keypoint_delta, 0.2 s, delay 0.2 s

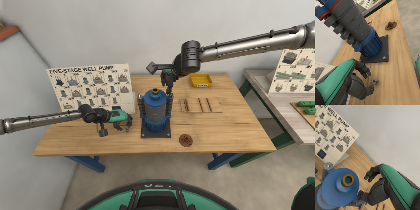R 44 359 389, 0 100 0, -27 0 96, 36, tips 22 21 125, 24 73 125, 6 72 125, -10 40 66, -21 39 60. L -177 575 311, 1 100 -1, -81 0 -58, 28, tips 15 -25 125, 24 -68 125, 6 -68 125, -10 -40 66, -22 -39 60. Base. Head 0 49. Camera 626, 0 78 63, 100 0 0

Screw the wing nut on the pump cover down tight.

R519501490499500505501500497t488503499i500500500m500500500l500500500 L501500500504500503497500498t500500500i500500500r500499500l500500500 B500500500
